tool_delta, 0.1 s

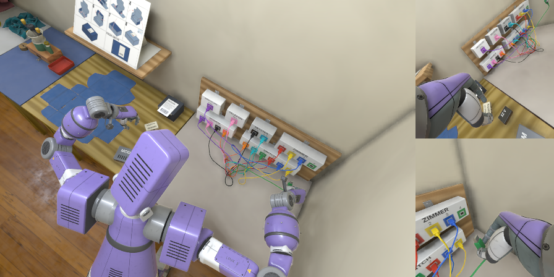R 480 1015 362, 5 80 60, 99 5 -14, 4, tips 17 33 124, 16 59 125, 7 45 63, -10 43 55. L -261 987 632, 1 100 0, -79 1 -61, 15, tips 15 -25 124, 15 -68 125, 6 -43 75, -10 -40 67. Base. Camera 1251, 9 86 50, 99 -10 0

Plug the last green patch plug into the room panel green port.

R511523506489501515496t500509497i502490496m500500501r500500500 L500500500500500500501t500501500i501500500m500500500r500500500 B500500500
